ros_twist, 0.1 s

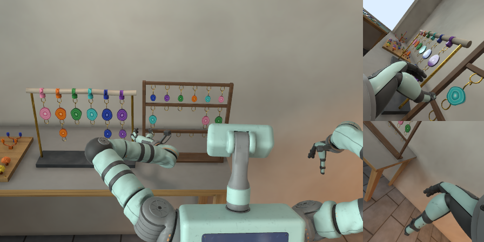R 386 -358 1024, 0 0 -100, 100 0 0, 81, tips 13 -10 103, 18 89 104, 3 90 105. L 672 274 990, 100 0 0, 0 -100 0, 40, tips 13 -13 105, 18 -66 105, 3 -66 105. Base. Camera -585 250 1707, 88 -10 -47, -8 -100 6

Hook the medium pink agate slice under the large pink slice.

right_twist: {linear: {x: 0.000, y: 0.000, z: 0.000}, angular: {x: 0.00, y: 0.00, z: 0.00}}
right_gripper: {position: 0.081}
right_thumb: {thumb_x: 0.000, thumb_y: 0.000, thumb_z: 0.000}
right_index: {index_x: 0.000, index_y: 0.000, index_z: 0.000}
right_middle: {middle_x: 0.000, middle_y: 0.000, middle_z: 0.000}
left_twist: {linear: {x: -0.002, y: -0.235, z: 0.030}, angular: {x: 0.00, y: 0.00, z: 0.00}}
left_gripper: {position: 0.041}
left_thumb: {thumb_x: 0.000, thumb_y: 0.000, thumb_z: 0.000}
left_index: {index_x: 0.000, index_y: 0.000, index_z: 0.000}
left_middle: {middle_x: 0.000, middle_y: 0.000, middle_z: 0.000}
cmd_vel: {linear: {x: 0.000, y: 0.000}, angular: {z: 0.00}}
